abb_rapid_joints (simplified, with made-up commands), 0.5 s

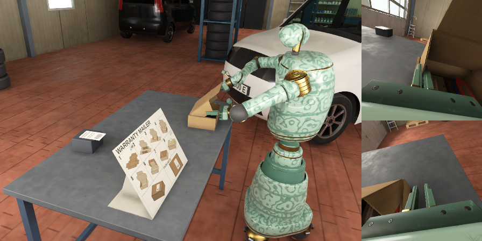R joints 77 59 -93 128 34 -82 111, 534 -235 939, 83 0 -56, 0 -100 0, 16. L joints 72 25 -112 114 15 -121 151, 514 84 909, 99 2 -15, 2 -100 2, 2. Torso joints 306. Base. Camera 330 1617 1571, 20 -88 -43, -97 -24 4
T_ROB_R: MoveAbsJ [77.2,58.7,-93.3,128.0,34.3,-82.2,111.5], v10, fine, tool0;
T_ROB_R: g_MoveTo 16.1;
T_ROB_L: MoveAbsJ [71.6,25.2,-111.8,114.1,15.3,-120.7,151.3], v10, fine, tool0;
T_ROB_L: g_MoveTo 2.1;
Set_torso [306.0];
Set_base [0.0,0.0,0.0];

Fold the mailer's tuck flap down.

T_ROB_R: MoveAbsJ [94.2,53.3,-88.7,118.3,82.4,-91.0,96.3], v150, fine, tool0;
T_ROB_L: MoveAbsJ [71.7,25.1,-111.6,114.2,16.1,-120.5,150.8], v10, fine, tool0;
T_ROB_L: g_MoveTo 0.0;
Set_base [-0.1,-0.1,0.0];
